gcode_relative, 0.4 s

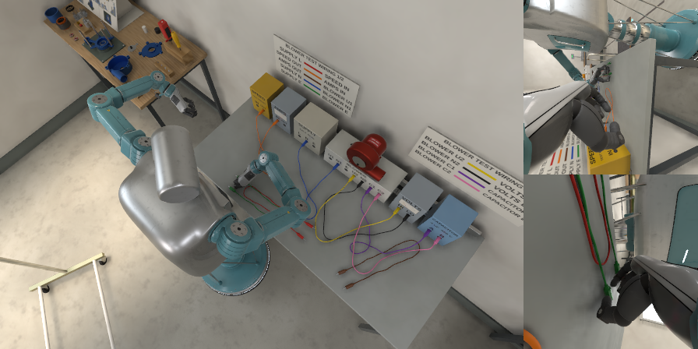R 286 66 5, -7 64 -77, -99 -10 1, 13, tips 17 27 107, 17 67 108, 6 44 74. L 381 432 138, 58 -28 -77, 43 90 0, 13, tips 17 -27 107, 17 -67 108, 7 -44 74. Base. Camera 26 -528 1358, 23 35 -91, 68 -72 -11

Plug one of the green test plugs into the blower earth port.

T1 G91 G1 X-0.1 Y0.3 Z-5.1 A0.0 B0.0 C0.0 S11.7
T1 M100 (thumb) -0.2 3.1 -1.1
T1 M100 (index) 0.5 -2.6 -0.2
T2 G91 G1 X0.0 Y0.0 Z0.0 A0.0 B0.0 C0.0 S13.2
